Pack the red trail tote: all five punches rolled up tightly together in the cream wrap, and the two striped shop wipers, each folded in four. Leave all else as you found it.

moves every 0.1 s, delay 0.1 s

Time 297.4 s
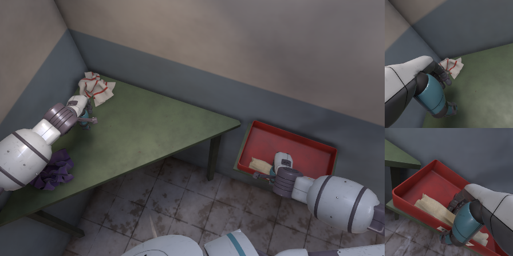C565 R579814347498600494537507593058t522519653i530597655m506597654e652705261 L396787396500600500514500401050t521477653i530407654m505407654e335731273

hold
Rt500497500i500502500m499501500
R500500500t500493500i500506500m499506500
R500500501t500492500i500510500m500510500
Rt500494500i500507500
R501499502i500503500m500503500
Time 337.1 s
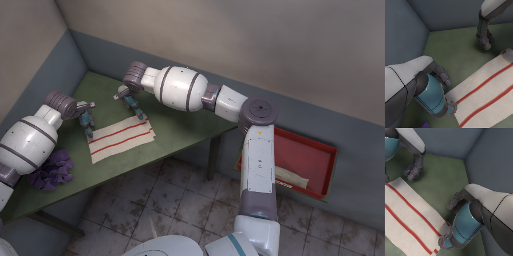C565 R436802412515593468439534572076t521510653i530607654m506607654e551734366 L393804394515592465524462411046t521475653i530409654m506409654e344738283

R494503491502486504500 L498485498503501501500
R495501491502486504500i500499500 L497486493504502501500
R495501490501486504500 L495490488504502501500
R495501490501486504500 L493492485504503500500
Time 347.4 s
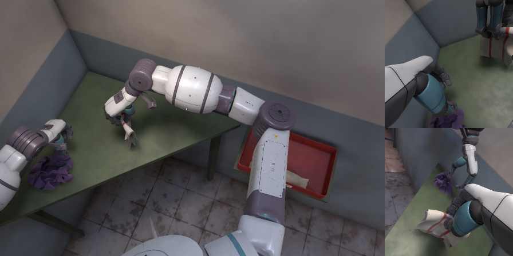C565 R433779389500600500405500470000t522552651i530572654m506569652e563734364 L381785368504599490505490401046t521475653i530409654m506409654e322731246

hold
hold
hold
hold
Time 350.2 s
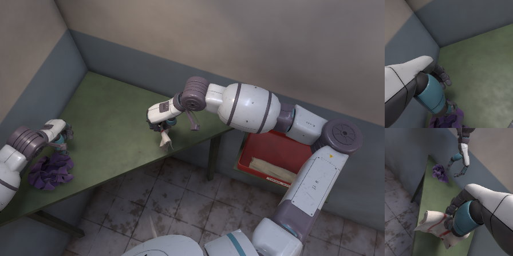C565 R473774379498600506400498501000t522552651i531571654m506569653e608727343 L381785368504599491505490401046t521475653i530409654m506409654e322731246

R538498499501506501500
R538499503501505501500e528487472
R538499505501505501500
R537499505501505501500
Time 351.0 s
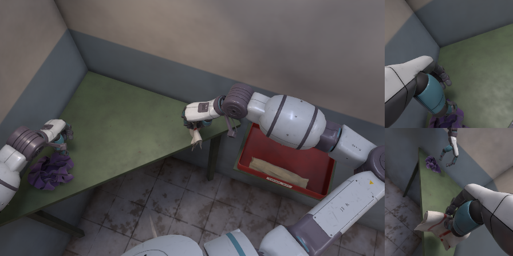C565 R504772381495599511402493518000t522552651i531571654m506569653e632719317 L381785368504599491505490401046t521475653i530409654m506409654e322731246

R538499505501505501500
R538499505502505501500
R538500505502505501500
R538500505502505502500
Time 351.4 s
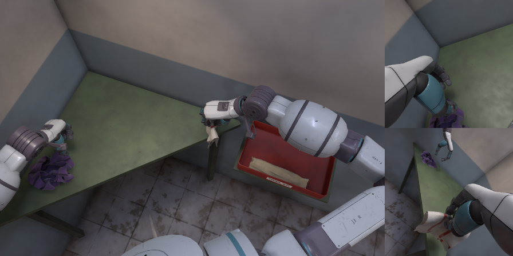C565 R520772383494599514404491525000t522552651i531571654m506569653e640713304 L381785368504599491505490401046t521475653i530409654m506409654e322731246

R538499505502505502500
R538499504502505501500
R537501500501503501500e511489470
R537502495501502502500e510491468
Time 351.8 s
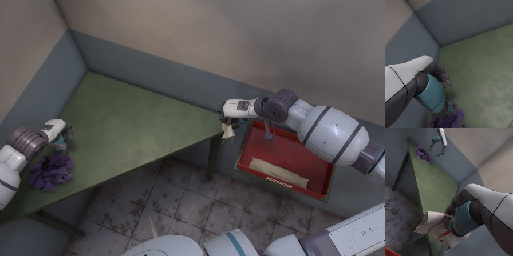C565 R535772385492598517406487531000t522552651i531571654m506569653e645707292 L381785368504599491505490401046t521475653i530409654m506409654e322731246

R537503492501502503500
R537504490501501503500
R537504490501501502500
R536504490500501502500
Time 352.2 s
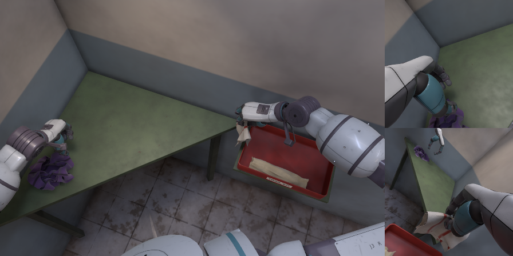C565 R550773383489598519407483533000t522552651i531571654m506569653e649703278 L381785368504599491505490401046t521475653i530409654m506409654e322731246

R530503492500501502500
R522503494
R511502497500500501500
hold
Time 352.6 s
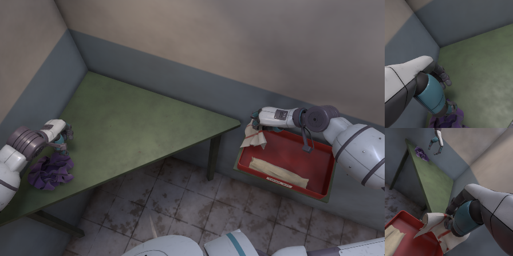C565 R563774379486597520408480534000t522552651i531571654m506569653e651701268 L381785367504599491505490401046t521475653i530409654m506409654e322731246

hold
hold
R500500500
hold
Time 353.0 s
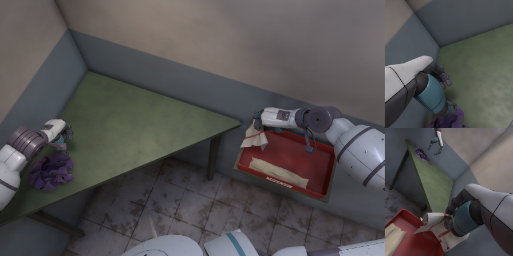C565 R564774379486597520408479534000t522552651i531571654m506569653e651701267 L380785368504599490505490401046t521475653i530409654m506409654e322731246

hold
hold
hold
hold
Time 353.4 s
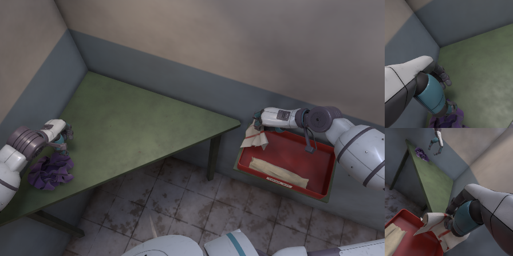C565 R564774379486597520408479534000t522552651i531571654m506569653e651701267 L381785368504599490505490401046t521475653i530409654m506409654e322731246

hold
R503502497499500500500
R506504494498500501500
R511506490497500502500
R513508488496500502500
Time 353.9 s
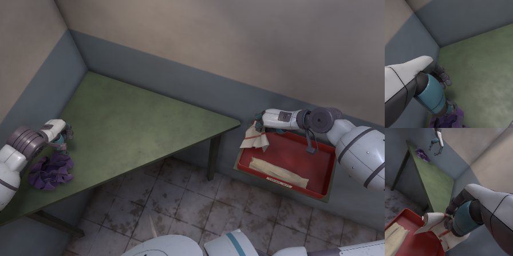C565 R565775378485597518408479534000t522552651i531571654m506569653e651701266 L381785368504599490505490401046t521475653i530409654m506409654e322731246

R512513489
R508517493498500501500
R504520497499500501500
R501521499
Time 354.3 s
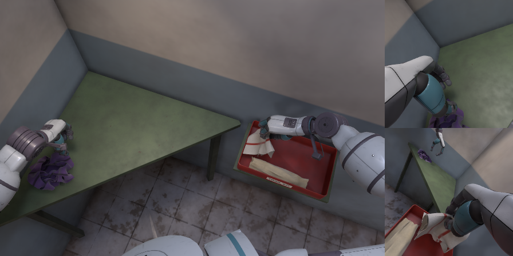C565 R569781374483597515409479535000t522552651i531571654m506569653e652701263 L381785367504599491505490401046t521475653i530409654m506409654e322731246

R500518500500500501500
R500513500
R503508499
R506507498
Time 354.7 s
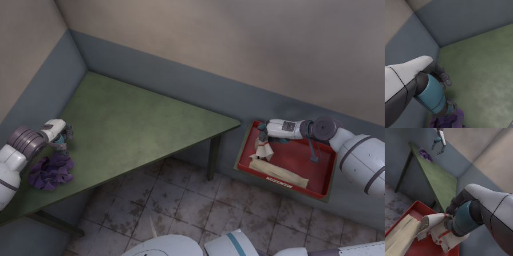C565 R569788374482597515409478535000t522552651i531571654m506569653e652703264 L381785368504599490505490401046t521475653i530409654m506409654e322731246

R509507497501500501500
R512508497501500502500
R513509496
R513509497500500502500
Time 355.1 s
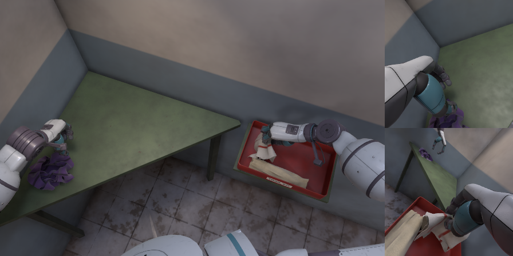C565 R574791373480597516409476535000t522552651i531571654m506569653e652704262 L381785368504599490505490401046t521475653i530409654m506409654e322731246

R512511497
R512512497501500501500
R510511497
R510512497501500501500
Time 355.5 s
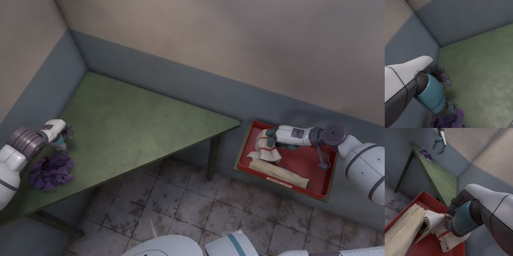C565 R579796371478596517410474534000t522552651i531571654m506569653e652706260 L381785368504599490505490401046t521475653i530409654m506409654e322731246

R511512497
R511512497501500501500
R510512497
R510512497501500500500
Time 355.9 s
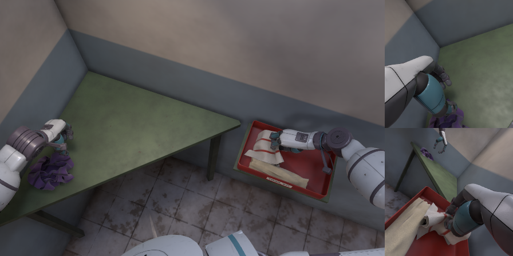C565 R583800370477596518410472534000t522552651i531571654m506569653e652708258 L381785368504599490505490401046t521475653i530409654m506409654e322731246

R511512497501500500500
R511513496501500501500
R510512496
R510512497
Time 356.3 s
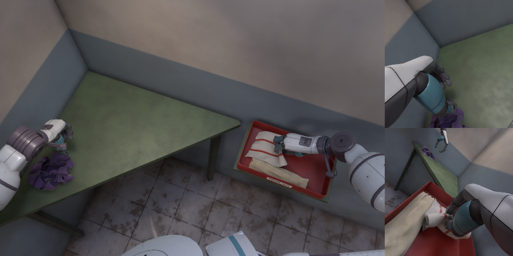C565 R587805369476595519411470534000t522552651i531571654m506569653e653710257 L381785368504599490505490401046t521475653i530409654m506409654e322731246

R510512497
R509512497500500501500
R508510497
R506507498
